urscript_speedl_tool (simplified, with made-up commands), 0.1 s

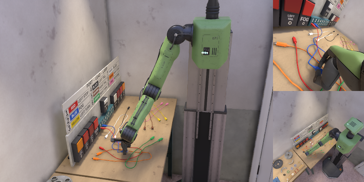R -106 861 1162, -7 100 3, -9 -4 100, 1, tips 18 35 106, 19 57 108, 7 46 62, -10 43 55. Base. Camera 877, -2 39 92, 100 4 0

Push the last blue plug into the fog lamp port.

speedl(in_tool([-0.005, 0.001, 0.051, -0.05, -0.06, 0.03]), a=5)
rq_move(255)
set_thumb([0.000, 0.000, 0.000])
set_index([0.000, -0.010, -0.001])
set_middle([0.000, 0.000, 0.000])
set_ring([0.000, 0.000, 0.000])
set_base([0.000, 0.000, 0.00])
